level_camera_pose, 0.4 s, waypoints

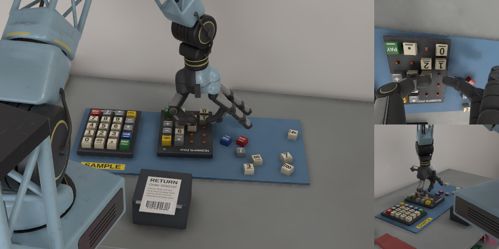R 62 951 1336, 10 99 0, 99 -10 -2, 22, tips 0 -23 156, 30 123 158, 0 22 160, -30 121 160. Camera 998, 2 58 81, 100 -3 0
R516738584510599500599490498022t500500500i500500500m500500500r500500500

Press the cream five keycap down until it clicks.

R515741584510599499599490497024t500499502i500501500r500502498
